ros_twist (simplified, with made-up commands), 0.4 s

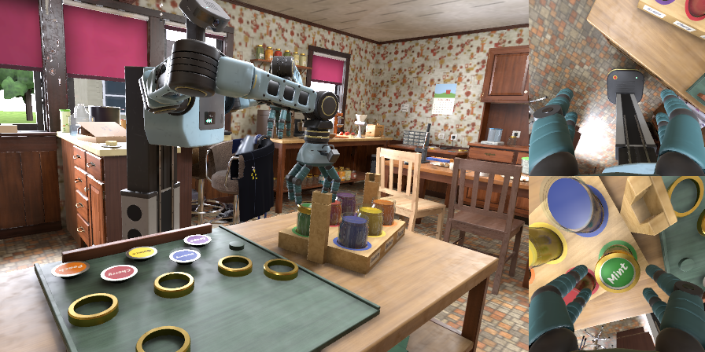R 487 -227 133, 0 0 -100, -80 -61 0, 76, tips 19 -46 131, 19 46 131, -19 46 131, -19 -45 131. L 320 102 259, 0 0 -100, 0 -100 0, 112, tips 19 66 131, 19 -66 131, -19 -66 131, -19 66 131. Base. Camera 587 -1066 340, -25 95 -19, 96 27 5

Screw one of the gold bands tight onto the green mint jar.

right_twist: {linear: {x: 0.001, y: -0.006, z: -0.015}, angular: {x: 0.00, y: 0.01, z: 1.82}}
right_gripper: {position: 0.075}
right_thumb: {thumb_x: 0.000, thumb_y: 0.000, thumb_z: 0.000}
right_index: {index_x: 0.000, index_y: 0.000, index_z: 0.000}
right_middle: {middle_x: 0.000, middle_y: 0.000, middle_z: 0.000}
right_ring: {ring_x: 0.000, ring_y: 0.000, ring_z: 0.000}
left_twist: {linear: {x: 0.000, y: 0.000, z: 0.000}, angular: {x: 0.00, y: 0.00, z: 0.00}}
left_gripper: {position: 0.112}
left_thumb: {thumb_x: 0.000, thumb_y: 0.000, thumb_z: 0.000}
left_index: {index_x: 0.000, index_y: 0.000, index_z: 0.000}
left_middle: {middle_x: 0.000, middle_y: 0.000, middle_z: 0.000}
left_ring: {ring_x: 0.000, ring_y: 0.000, ring_z: 0.000}
cmd_vel: {linear: {x: 0.000, y: 0.000}, angular: {z: 0.000}}
